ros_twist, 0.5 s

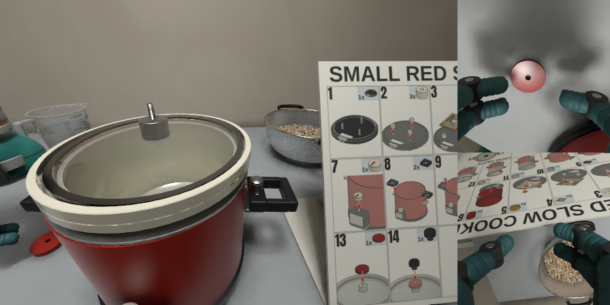R 437 -373 302, 0 0 -100, 11 99 0, 40, tips 0 -29 146, 12 28 147, -12 28 146. L 405 268 41, -1 -1 -100, 67 -74 0, 46, tips 0 32 130, 12 -31 130, -12 -31 131. Base. Head -4 29. Camera 198 -6 272, 87 -6 -48, -7 -100 0

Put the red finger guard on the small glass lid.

right_twist: {linear: {x: 0.000, y: 0.000, z: 0.000}, angular: {x: 0.00, y: 0.00, z: 0.00}}
right_gripper: {position: 0.040}
right_thumb: {thumb_x: 0.000, thumb_y: 0.000, thumb_z: 0.000}
right_index: {index_x: 0.000, index_y: 0.000, index_z: 0.000}
right_middle: {middle_x: 0.000, middle_y: 0.000, middle_z: 0.000}
left_twist: {linear: {x: -0.002, y: 0.010, z: -0.073}, angular: {x: 0.02, y: -0.02, z: 0.00}}
left_gripper: {position: 0.047}
left_thumb: {thumb_x: 0.000, thumb_y: 0.000, thumb_z: 0.000}
left_index: {index_x: 0.000, index_y: 0.000, index_z: 0.000}
left_middle: {middle_x: 0.000, middle_y: 0.000, middle_z: 0.000}
cmd_vel: {linear: {x: 0.000, y: 0.000}, angular: {z: 0.000}}
head: {pan: 0.00, tilt: 0.00}
